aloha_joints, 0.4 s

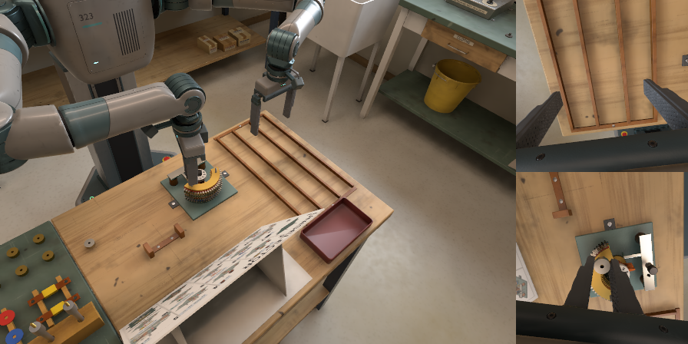R joints 94 22 -93 106 -88 88 -167, 556 -39 116, 0 -1 -100, -94 33 -1, 24. L joints 90 55 -89 120 -89 91 65, 521 282 112, 0 0 -100, 0 -100 0, 128. Torso joints 648. Base. Camera 1067 -339 821, -44 48 -76, 66 75 9
[1.575, 0.959, -1.547, 2.092, -1.562, 1.592, 1.135, 1.00, 1.634, 0.384, -1.616, 1.842, -1.530, 1.540, -2.922, 0.19, 0.648, 0.000, 0.000, 0.000]

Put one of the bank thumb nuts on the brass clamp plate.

[1.573, 0.960, -1.548, 2.092, -1.565, 1.589, 1.134, 1.00, 1.625, 0.384, -1.615, 1.843, -1.531, 1.530, -2.929, 0.11, 0.649, 0.000, 0.000, 0.000]
